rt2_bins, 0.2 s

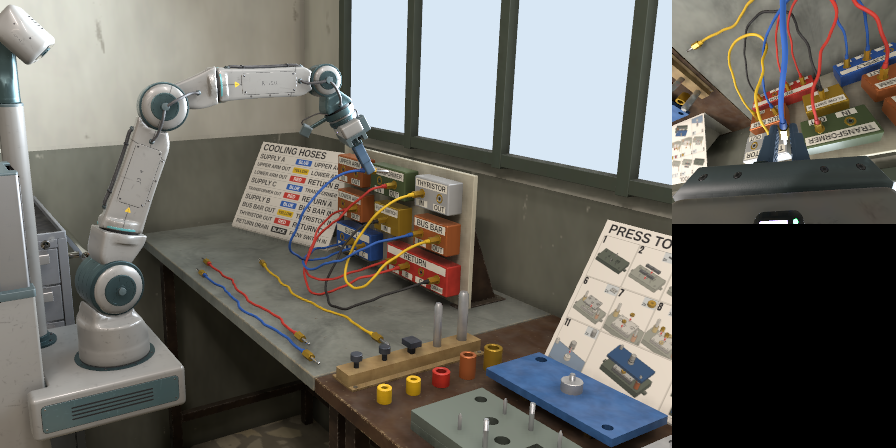R 637 -95 317, 44 -16 -88, 33 94 0, 15. Base. Camera -266 -1459 611, 50 83 -25, 86 -51 0

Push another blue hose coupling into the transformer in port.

0 119 164 124 127 123 157 255 128 128 128
